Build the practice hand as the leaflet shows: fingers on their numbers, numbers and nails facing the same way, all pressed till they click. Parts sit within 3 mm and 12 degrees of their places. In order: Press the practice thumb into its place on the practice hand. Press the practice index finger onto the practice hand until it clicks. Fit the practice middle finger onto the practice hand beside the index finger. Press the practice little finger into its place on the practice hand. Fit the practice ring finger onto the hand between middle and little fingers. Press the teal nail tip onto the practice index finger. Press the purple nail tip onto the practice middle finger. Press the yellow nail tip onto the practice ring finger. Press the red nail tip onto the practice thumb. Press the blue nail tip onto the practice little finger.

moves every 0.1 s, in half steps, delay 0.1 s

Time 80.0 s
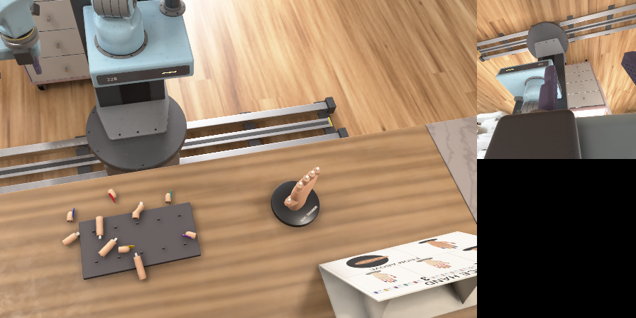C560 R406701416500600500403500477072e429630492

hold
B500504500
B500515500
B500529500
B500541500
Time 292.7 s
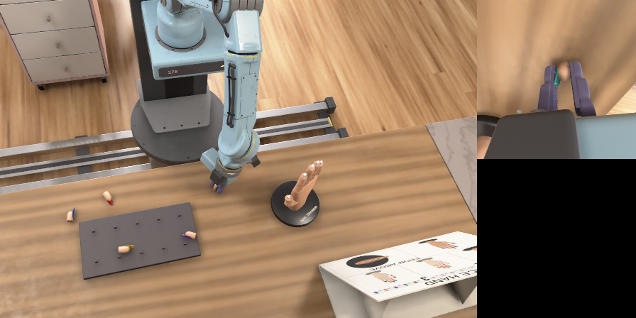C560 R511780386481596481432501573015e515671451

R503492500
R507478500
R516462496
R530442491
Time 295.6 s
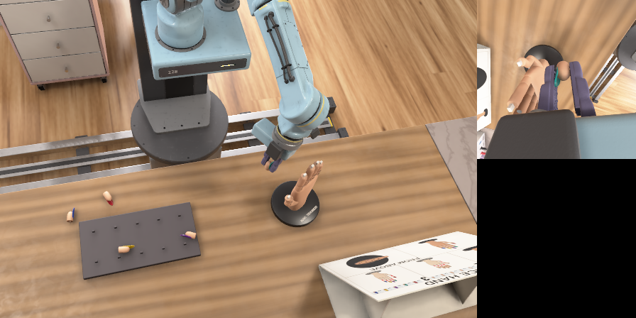C560 R537734379481596480428500569015e520661463

R424596520
R428602520501502502500
R441602518501504502500
R449604515
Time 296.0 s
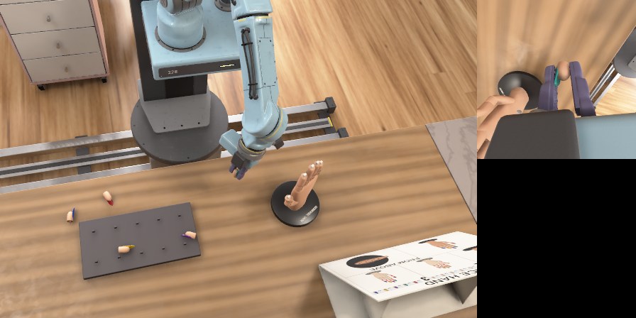C560 R521754383480596481429499571015e515661460

R459596512502502499500
R471578508
R486550505500502500500
R494526502
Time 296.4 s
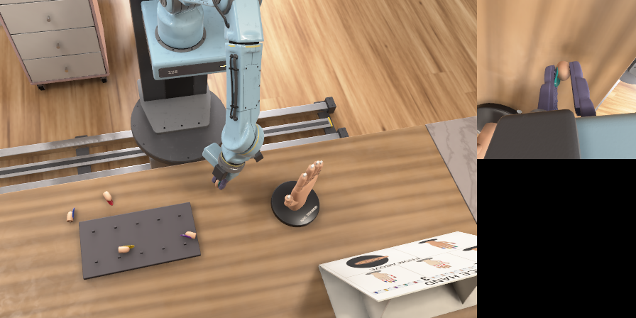C560 R512775386480596482431499572015e514668453

R498510501
hold
hold
R502500499
R502502499
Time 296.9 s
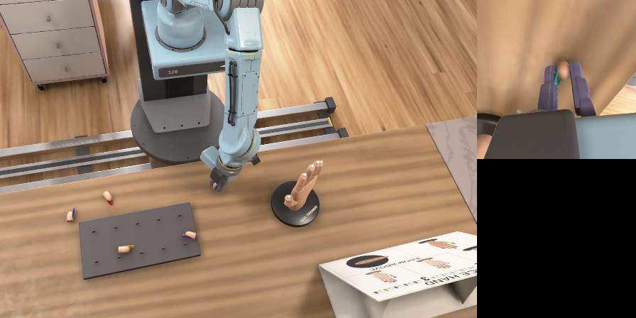C560 R511779386479596482431499573015e515670452

R500506500503500500500
R500508500
R500508500
R500510500
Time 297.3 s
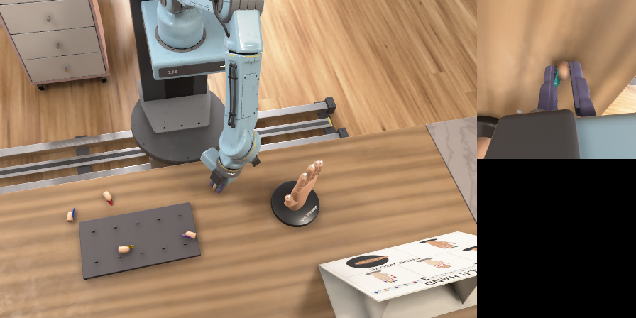C560 R511780386479596483431498572015e515671451

R500510500
R500500500
hold
hold
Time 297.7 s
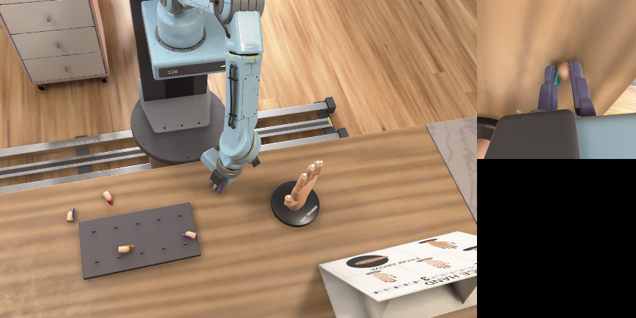C560 R511781386479596483431498573015e516671451

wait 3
R500500500500500500510
R500500500500500500509
hold
hold
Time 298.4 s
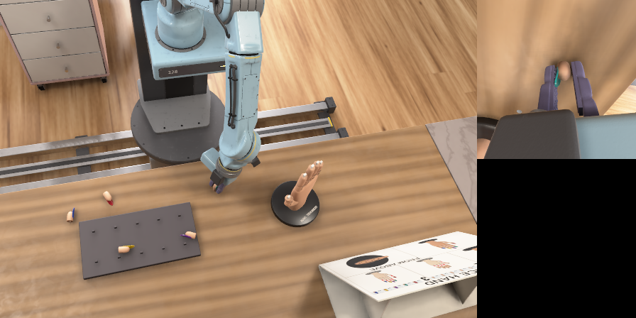C560 R511781386479596483431498573022e515671451

hold
R500500497
R504500495
R505492496
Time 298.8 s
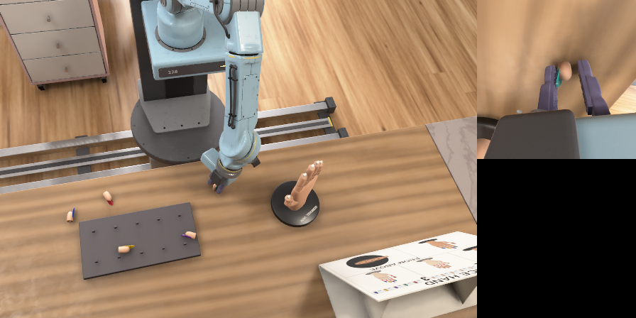C560 R511781386479596483431498573024e515671451

R503482498
R500468500
R498460501499500498500
R498462501496500498500
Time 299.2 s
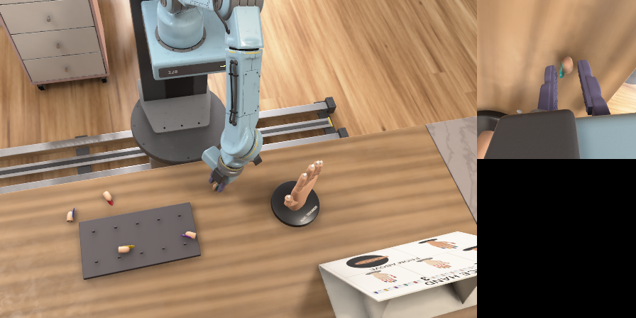C560 R512776386479596483431498573024e515669452

R498474501496500498500
R500486500
R498494501
hold
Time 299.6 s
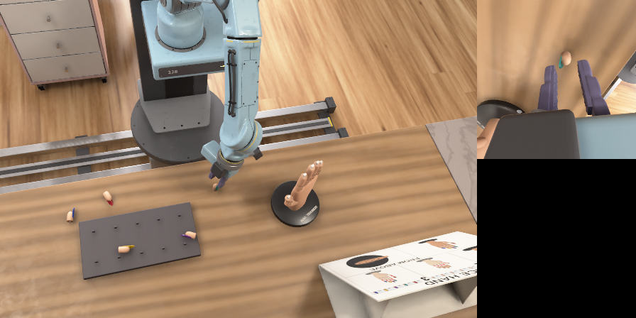C560 R511771386481596481431500572024e513665455

hold
R502506499
R502514499499502498500
R502526499
R500534500500502500500
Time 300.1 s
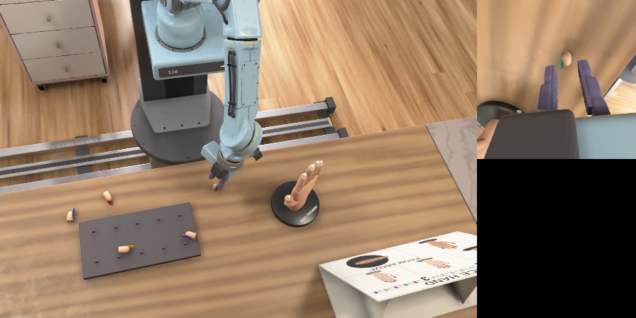C560 R511772386481596481432501573024e514666454

R500538500
R500532500
R498522501
R498510501
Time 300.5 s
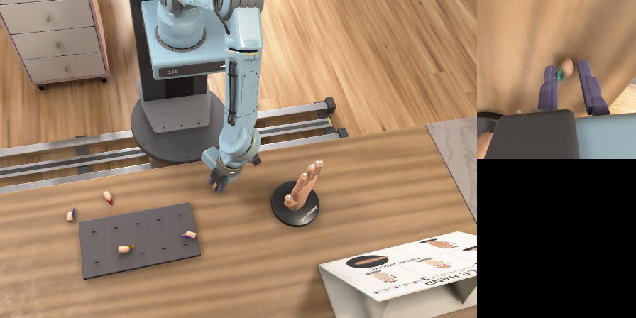C560 R511779386481596481432501574024e515670451

hold
R500502500
hold
hold
R500500500500500500476
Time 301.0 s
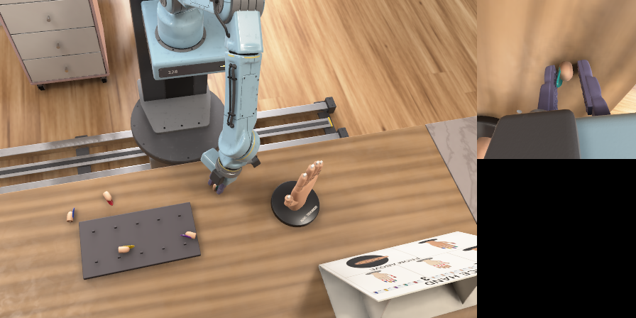C560 R511781386481596481432501573024e516671451

hold
hold
hold
R500498500
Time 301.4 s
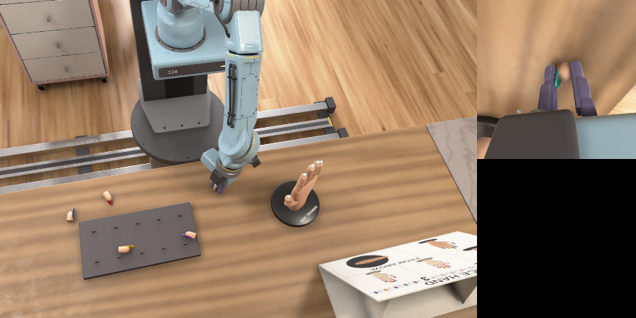C560 R511781386481596481432501573016e516671451

R500494500
R503486500
R513470498
R524452492
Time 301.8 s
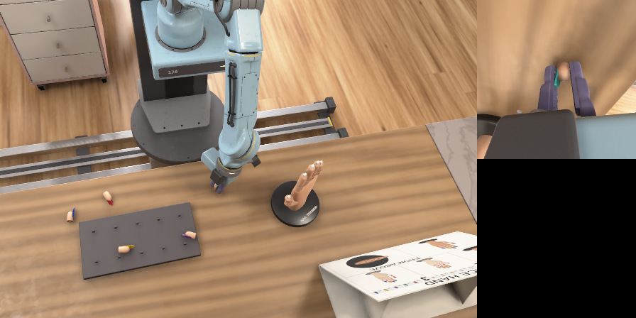C560 R511779386481596481432501574015e515670452

R539432489500498500500
R551418488500496500500
R560408484
R563406482500496500500
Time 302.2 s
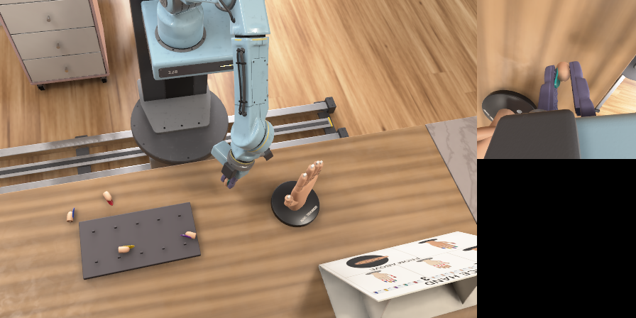C560 R519765384481596481431501573015e517665457

R566404482
R569406483498496501500
R569408480
R569410480501496502500
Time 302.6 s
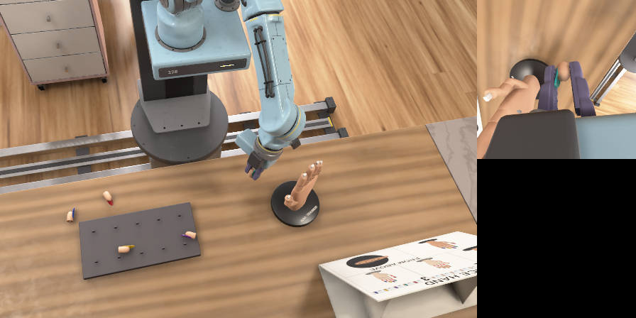C560 R534744380481596480429501571015e520662462

R569416480
R575424481500496500500
R568448481
R556466482
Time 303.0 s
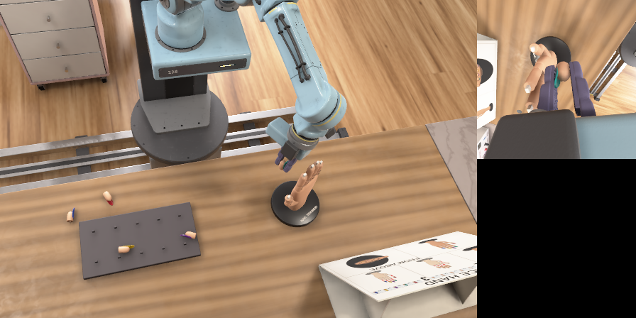C560 R550725376481596480427500569015e525667460

R538488488498498501500
R520502493
R508504497
hold
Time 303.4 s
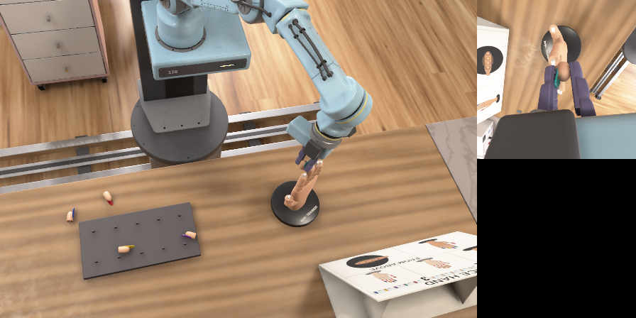C560 R559721374481596479427500568015e530675456

hold
hold
R485504503
R467508509
